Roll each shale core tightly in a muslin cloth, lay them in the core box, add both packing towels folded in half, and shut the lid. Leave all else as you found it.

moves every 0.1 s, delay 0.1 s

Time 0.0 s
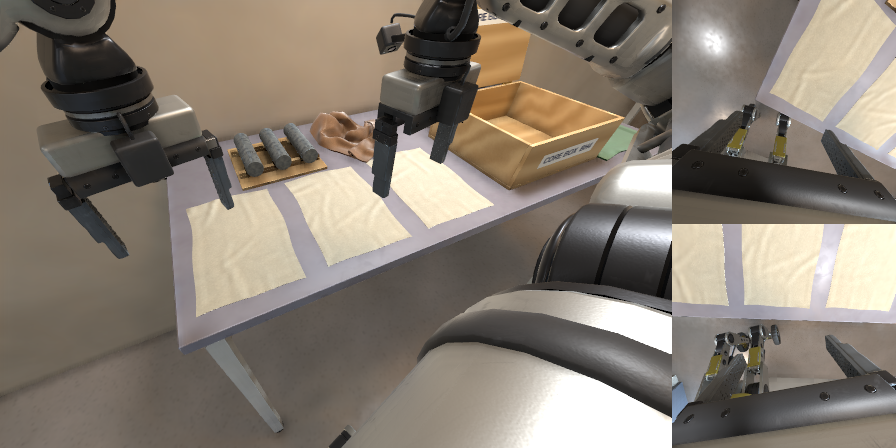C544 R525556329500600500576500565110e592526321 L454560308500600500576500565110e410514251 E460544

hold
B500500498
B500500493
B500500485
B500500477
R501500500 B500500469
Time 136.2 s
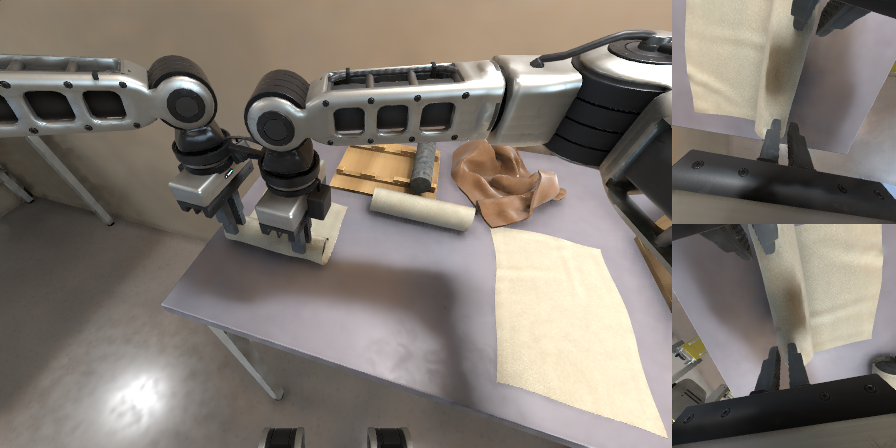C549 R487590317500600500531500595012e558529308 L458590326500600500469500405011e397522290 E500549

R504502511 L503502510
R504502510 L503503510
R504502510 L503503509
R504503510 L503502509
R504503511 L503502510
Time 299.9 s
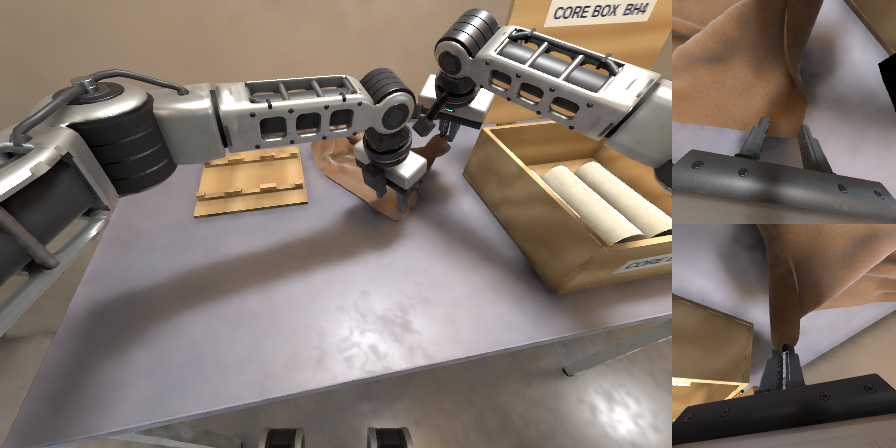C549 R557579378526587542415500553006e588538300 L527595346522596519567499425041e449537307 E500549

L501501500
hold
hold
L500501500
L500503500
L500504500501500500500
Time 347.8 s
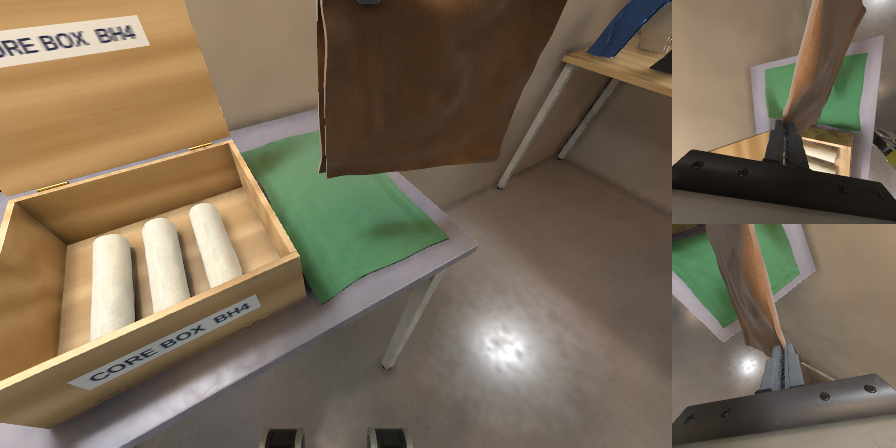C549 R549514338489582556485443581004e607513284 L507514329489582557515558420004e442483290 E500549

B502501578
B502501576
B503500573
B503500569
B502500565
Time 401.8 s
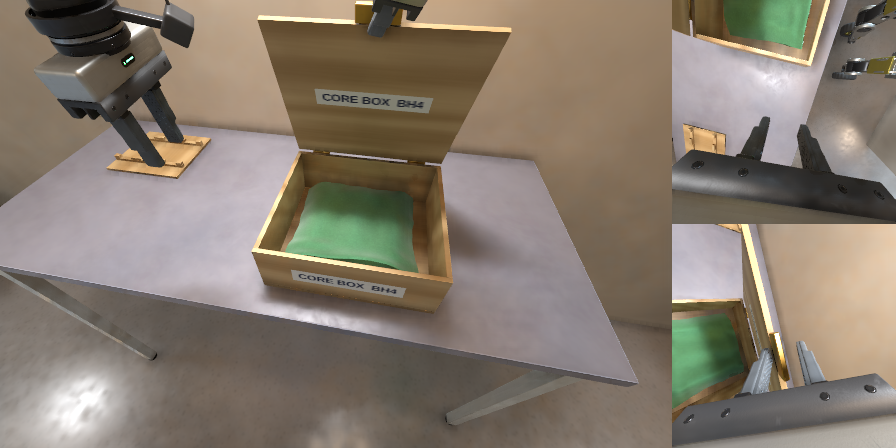C549 R513525359487568572513429569035e585511298 L443556330502599510482510402039e388513278 E500549

R497508484
R498506488
R499504492
R499502496
hold
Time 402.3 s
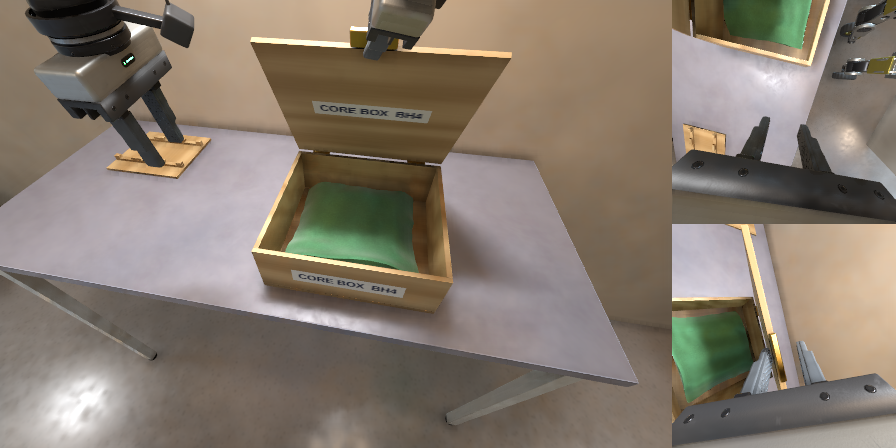C549 R511528352487568572513429569035e586511298 L443556330502599510482510402039e388513278 E500549

hold
R499502497
R498504493
R498507489
R498510485
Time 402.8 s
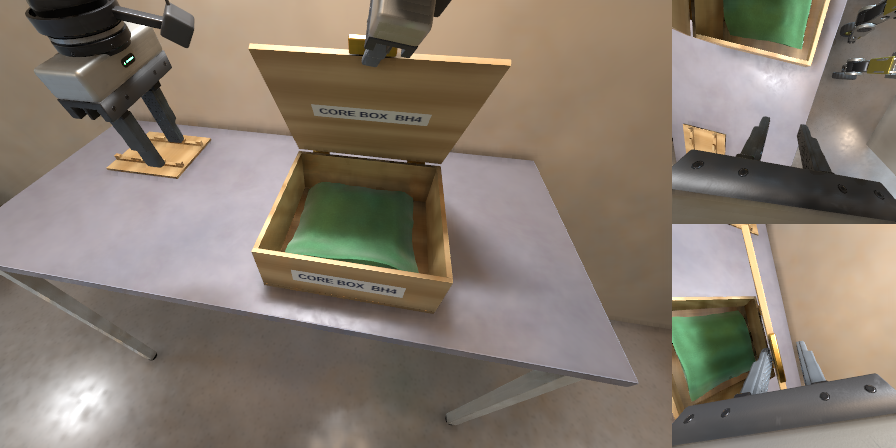C549 R511530349487568572513429570035e587512298 L443556330502599510482510402039e388513278 E500549

R497513482
R496516480e502500499
R496518480e501502500
R496518480
R496520480
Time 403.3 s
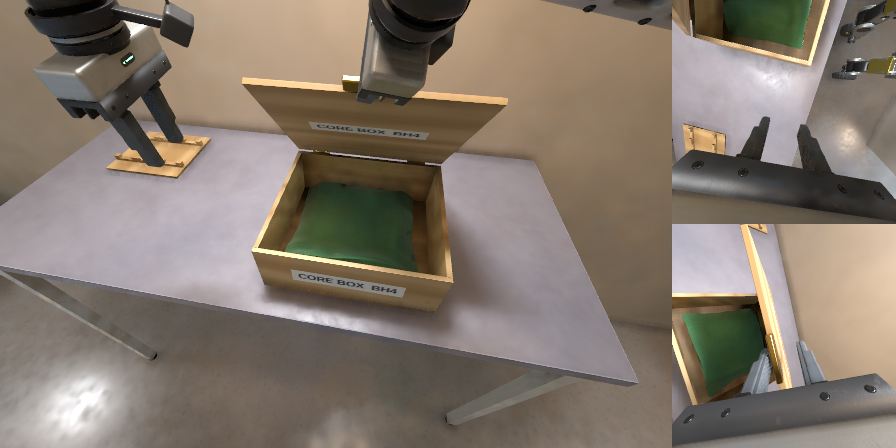C549 R509539338487568572513429569035e587513298 L443556330502599510482510402039e388513278 E500549

R496521480
R497522481
R497522482500500500503
R497523483
R497524483
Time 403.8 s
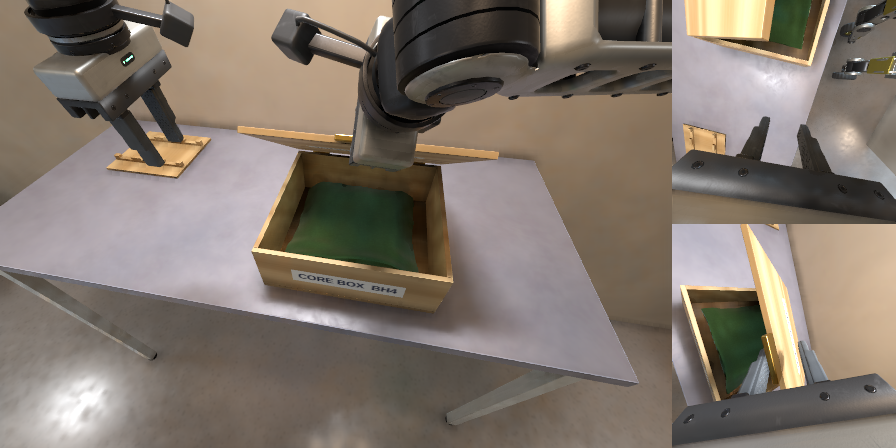C549 R507549329487568572513429569039e586517300 L443556330502599510482510402039e388513278 E500549

R497525484
R497525485500500500504
R497525486
R497524488499500500503
R498524489e493509503
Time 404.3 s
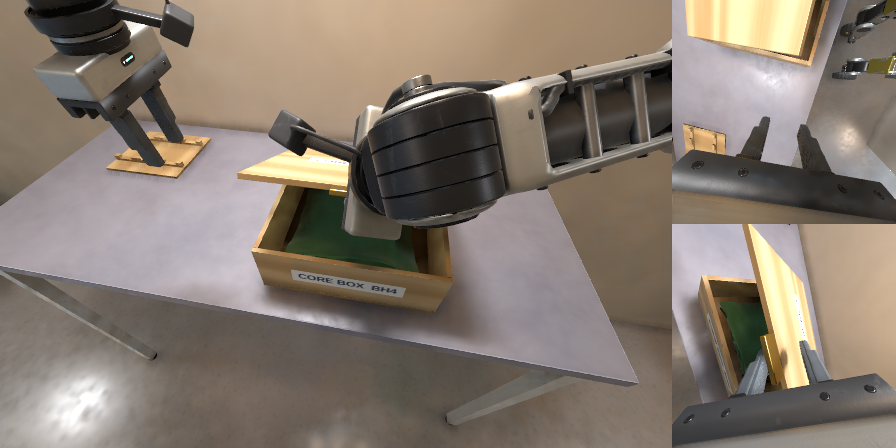C549 R505564320487568572513429569046e581525303 L443556330502599510482510402039e388513278 E500549

R498524491500500500503
R499523492
R499522493
R499521494
R499519495
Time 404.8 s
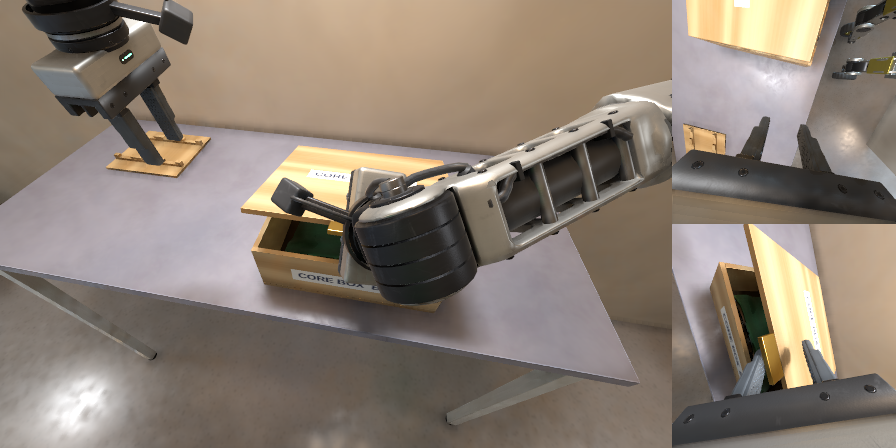C549 R505576316487568572513429569050e578531304 L443555330502599510482510402039e388513278 E500549

R499518496
R500517496
R500515497
R500513498
R500512498
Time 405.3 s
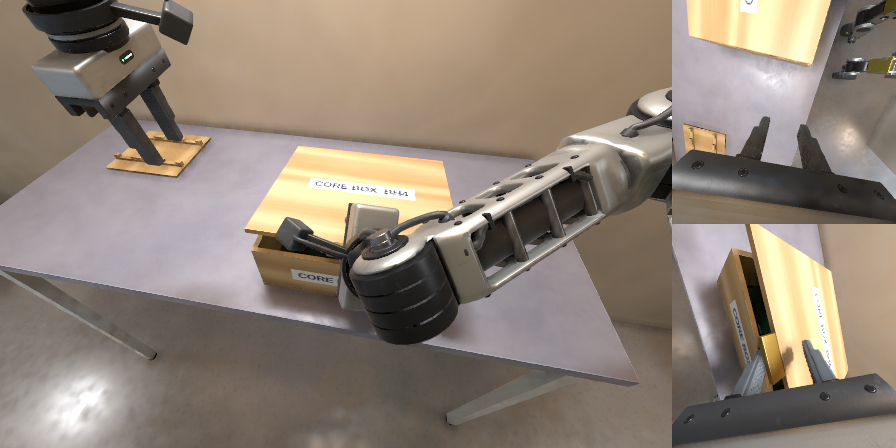C549 R504585314487568572513429569050e576537304 L443555330502599510482510402039e388513278 E500549

R500511498
R500510499
R500509499
R500507499
R499506499
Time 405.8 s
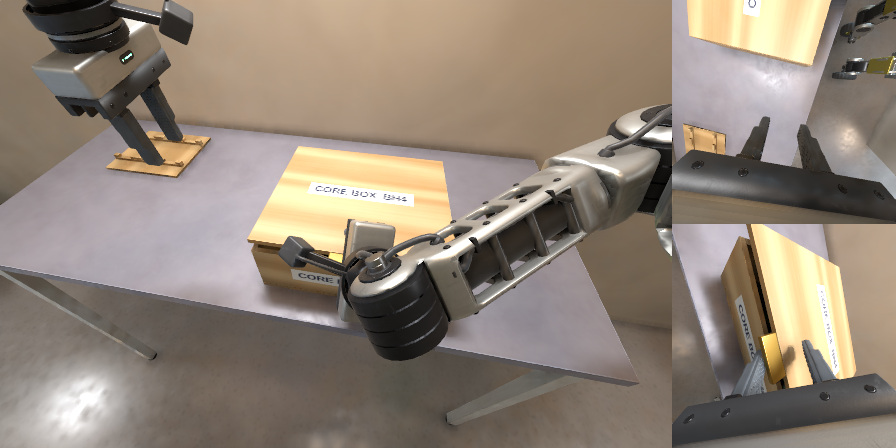C549 R504590313487568572513429569050e576540304 L443555330502599510482510402039e388513278 E500549

R499505499
R500505499
R500504500
R500504500
R500503500
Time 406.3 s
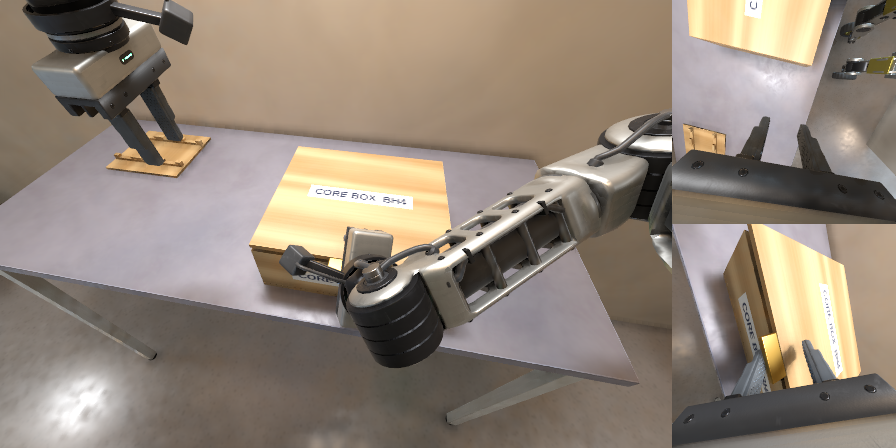C549 R504593313487568572513429569050e575542304 L443555330502599510482510402039e388513278 E500549

R500504500
R500503500
R500503500
R500503501
R500503501
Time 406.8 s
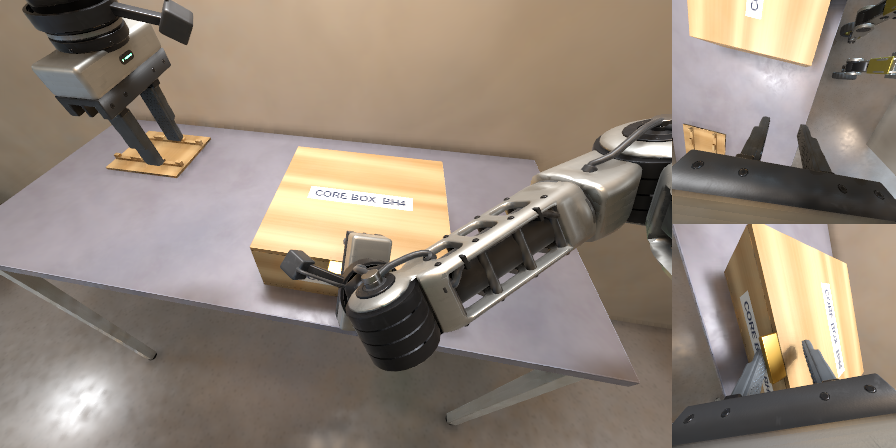C549 R504595313487568572513429569050e575543304 L443555330502599510482510402039e388513278 E500549

R501503500
hold
R500501499
R500501500
R500501500
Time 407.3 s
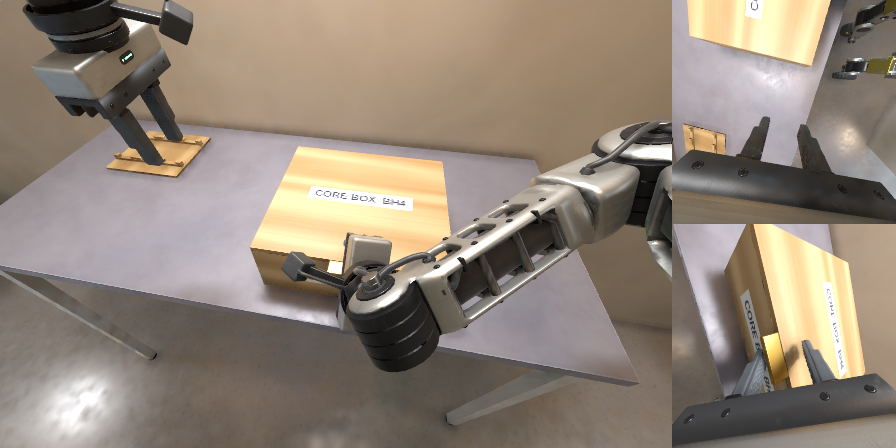C549 R504596313487568572513429569049e575544304 L443555330502599510482510402039e388513278 E500549

hold
hold
R499499498500500500505e499495502 L500500500500500500507
R499498496499500500516e498497501 L500500500500500500521
R500497494498500500500e499499500 L500500500
R501496492498500501513e501499500 L500500500500500500518
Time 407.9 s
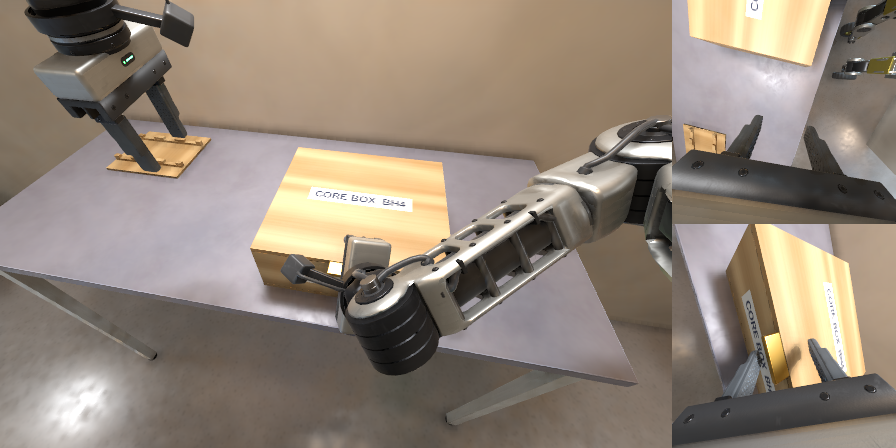C549 R504596312487569572513430570065e575544304 L443556330502599510482510402060e388513278 E500549

R502492492498500501500
R503489493496500500510 L500500500500500500510
R506487495493500500500
R511484496490501500510 L500500500500500500510
R517480497489502499500
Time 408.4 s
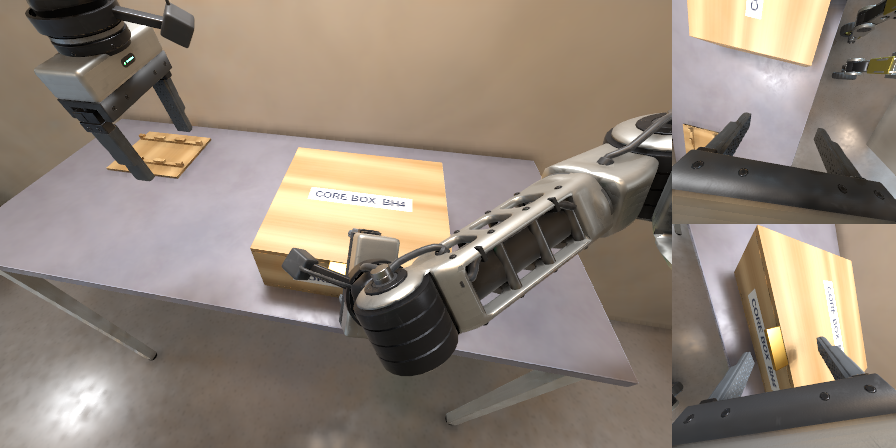C549 R506591308486575565514436576098e580540303 L443556330502599510482510402098e388513278 E500549

R522477497488502499510 L500500500500500500510
R526476497487502499500 L500500500
R528477497488503499500
R528480497489502499500
R529482497491501498500
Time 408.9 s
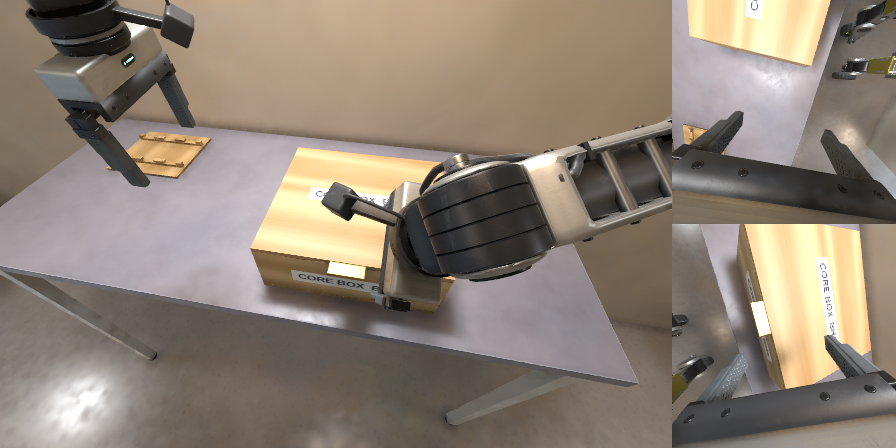C549 R518580307490587549516453587108e593532297 L443556330502599510482510402108e388513278 E500549

R532483497492501497500
R534484498492502497500
R536485498492502497500
R538485498492501497500
R541486498493501498500
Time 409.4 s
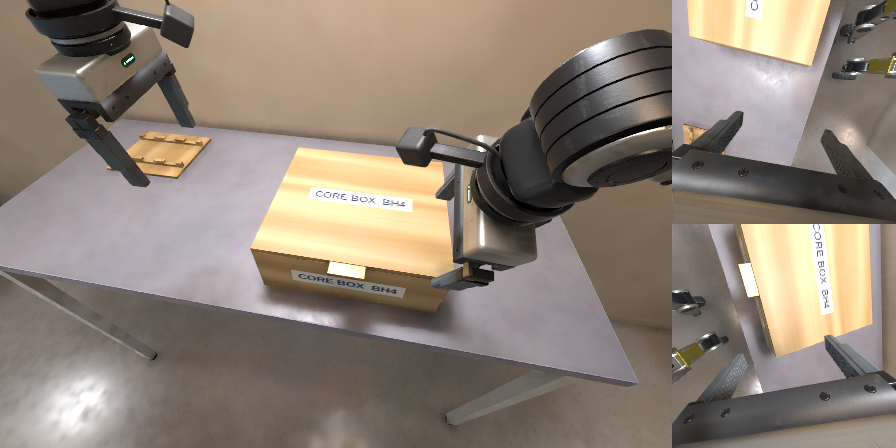C549 R535570305495594535517467593108e610526284 L443556330502599510482510402108e388513278 E500549

R543486499493502498500
R545488499492502497500
R545489498492501497500
R543490498493501497500
R539492498494501497500
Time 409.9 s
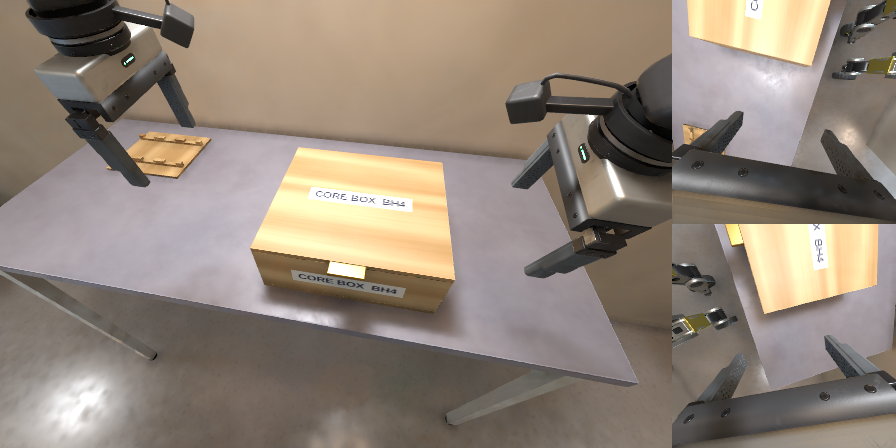C549 R561563304499598520517481597108e625526260 L443556330502599510482510402108e388513278 E500549

R530495499496501498500
R521497500497501499500
R511498500
hold
hold
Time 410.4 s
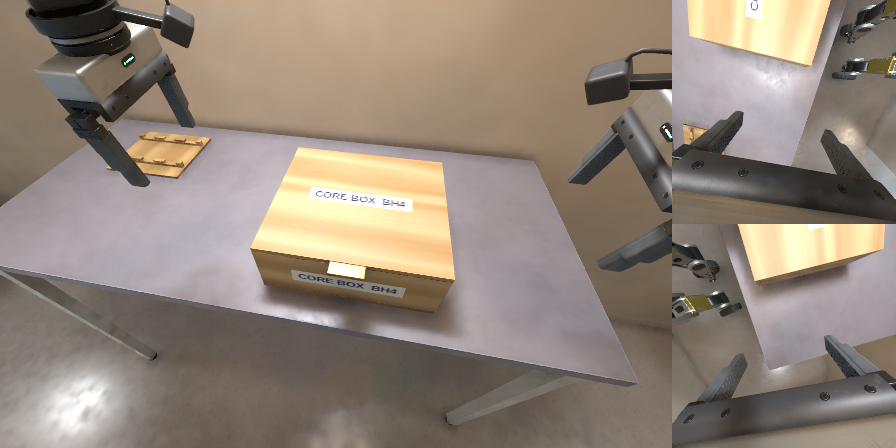C549 R573560304502599514518486597108e627527254 L443556330502599510482510402108e388513278 E500549

hold
hold
hold
hold
hold
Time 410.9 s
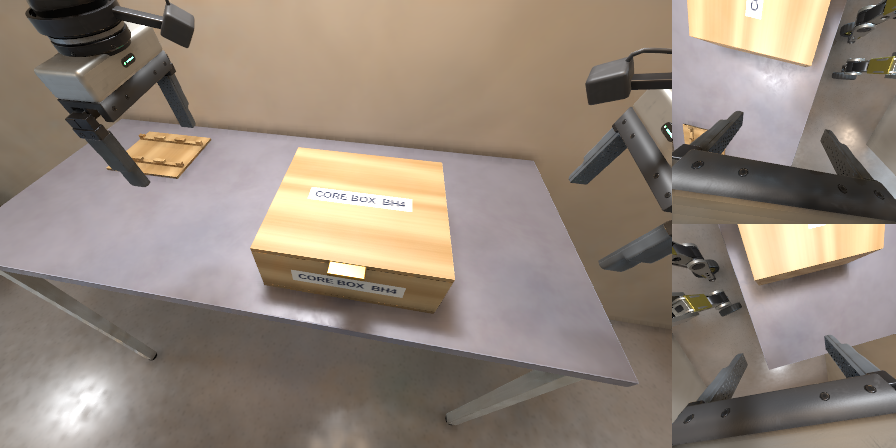C549 R573560304502599514518486597108e627527254 L443556330502599510482510402108e388513278 E500549

hold
hold
hold
hold
hold
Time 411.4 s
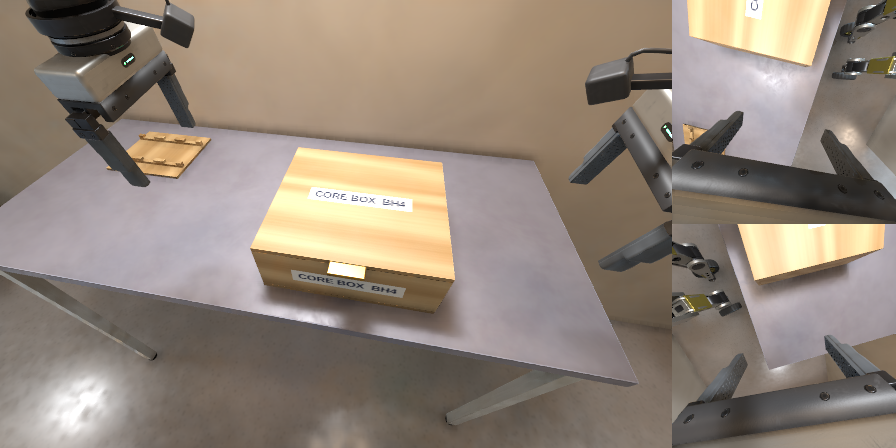C549 R573560304502599514518486597108e627527254 L443556330502599510482510402108e388513278 E500549

done
